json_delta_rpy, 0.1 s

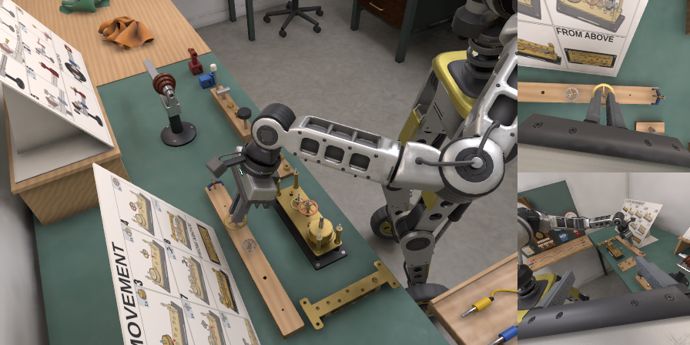R 411 -125 1196, -6 93 -35, 100 7 1, 110. L 568 341 917, 38 10 -92, 24 -97 0, 11. Base. Camera 505 816 1536, 2 -68 -73, -100 4 -6

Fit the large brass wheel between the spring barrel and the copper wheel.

{"left": {"position": {"x": 0.2, "y": 0.2, "z": -1.7}}}
